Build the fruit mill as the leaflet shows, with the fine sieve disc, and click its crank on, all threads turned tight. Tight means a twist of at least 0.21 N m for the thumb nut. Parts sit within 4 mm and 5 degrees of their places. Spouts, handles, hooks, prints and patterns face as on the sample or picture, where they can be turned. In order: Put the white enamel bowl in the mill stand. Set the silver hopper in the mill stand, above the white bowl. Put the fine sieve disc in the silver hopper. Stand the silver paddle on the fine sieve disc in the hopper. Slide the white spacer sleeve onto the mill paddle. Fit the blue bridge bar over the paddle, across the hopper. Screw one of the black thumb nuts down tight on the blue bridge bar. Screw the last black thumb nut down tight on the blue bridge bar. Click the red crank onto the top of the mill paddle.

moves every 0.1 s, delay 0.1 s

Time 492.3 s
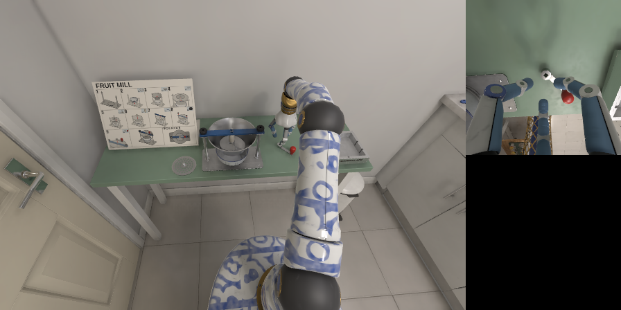C550 R557665417500600500586500449040t500472647i524514647m476514647e551575341 E495550

hold
R500499500
hold
hold
R502507503500501500500
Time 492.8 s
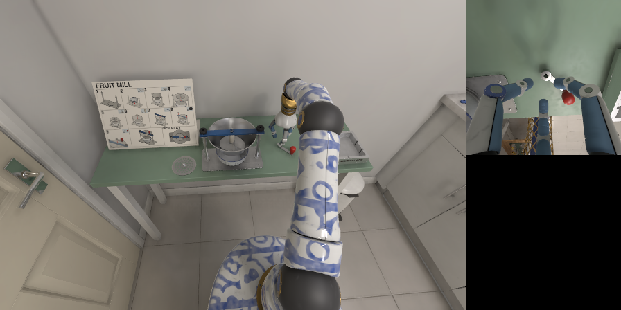C550 R557665418500600500586500449040t500472647i524514647m476514647e551575341 E495550

R504515506
R504522506500501500500
R502525503
R501520501
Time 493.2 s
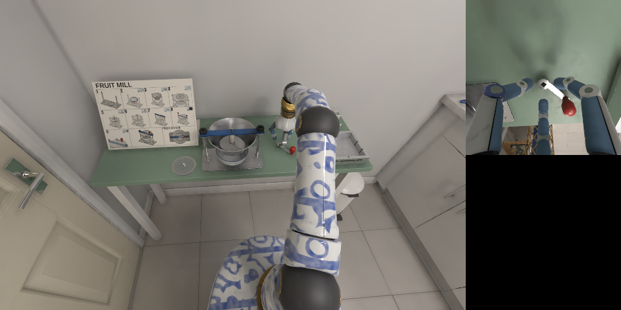C550 R558672419500600500585500448040t500472647i524514647m476514647e552581343 E495550

R500514499
R500507499
hold
hold
